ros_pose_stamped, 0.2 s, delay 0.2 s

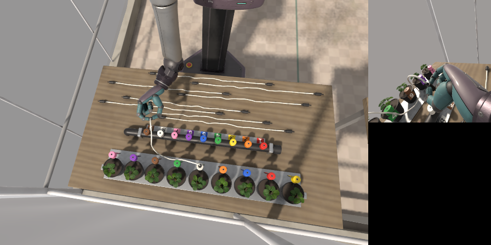R 635 -203 153, 86 20 -48, 30 -94 14, 1, tips 17 35 105, 18 57 107, 7 45 62, -10 43 56, -22 42 51. Base. Camera 867 10 909, -30 -11 -95, -14 99 -7
pose: {position: {x: 0.6349, y: -0.2030, z: 0.1526}, orientation: {x: -0.843, y: -0.166, z: -0.512, w: 0.020}}
gripper: {position: 0.0007}
thumb: {thumb_x: 0.0175, thumb_y: 0.0354, thumb_z: 0.1054}
index: {index_x: 0.0185, index_y: 0.0570, index_z: 0.1074}
middle: {middle_x: 0.0066, middle_y: 0.0452, middle_z: 0.0620}
ring: {ring_x: -0.0102, ring_y: 0.0435, ring_z: 0.0555}
little: {little_x: -0.0220, little_y: 0.0419, little_z: 0.0505}
base: {forward: 0.0000, left: 0.0000, turn_left: 0.000}

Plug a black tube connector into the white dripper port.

pose: {position: {x: 0.6622, y: -0.1768, z: 0.1020}, orientation: {x: -0.784, y: -0.064, z: -0.616, w: 0.048}}
gripper: {position: 0.0000}
thumb: {thumb_x: 0.0195, thumb_y: 0.0474, thumb_z: 0.0994}
index: {index_x: 0.0215, index_y: 0.0430, index_z: 0.0974}
ring: {ring_x: -0.0104, ring_y: 0.0437, ring_z: 0.0554}
little: {little_x: -0.0223, little_y: 0.0416, little_z: 0.0508}
